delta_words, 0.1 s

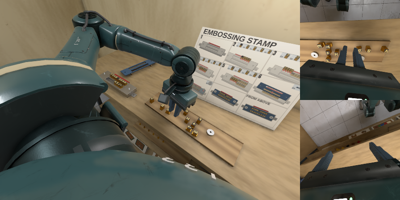R 438 187 -236, 0 100 0, -65 0 76, 110. L 92 376 295, 0 100 0, -57 -1 82, 19. Base. Head 49 47. Camera 443, 0 73 68, 100 0 0

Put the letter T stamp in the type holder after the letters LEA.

R right 0 tipaway 0 L right 39 down 6 near 32 ccw 11 tipright 1 B500500500
